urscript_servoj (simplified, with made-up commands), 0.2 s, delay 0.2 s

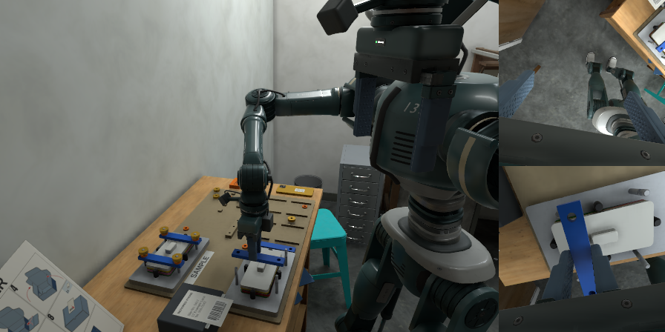R joints 89 21 -110 98 -94 70 -73, 426 -53 123, 0 -1 -100, -48 -88 1, 23. L joints 151 60 -110 104 -52 115 -133, 331 301 525, 0 0 -100, 0 -100 0, 110. Torso joints 492. Base. Camera 549 628 649, -16 -91 -39, -98 18 -3
right: servoj([1.5538, 0.3639, -1.9194, 1.7070, -1.6416, 1.2292, -1.2822])
right: rq_move(202)
left: servoj([2.6409, 1.0414, -1.9235, 1.8136, -0.9043, 2.0064, -2.3132])
left: rq_move(0)
set_torso([0.492])
set_base([0.000, 0.000, 0.0000])

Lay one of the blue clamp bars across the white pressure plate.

right: servoj([1.5402, 0.3336, -1.9173, 1.6661, -1.6414, 1.2252, -1.2911])
right: rq_move(211)
left: servoj([2.6405, 1.0424, -1.9238, 1.8131, -0.9050, 2.0064, -2.3145])
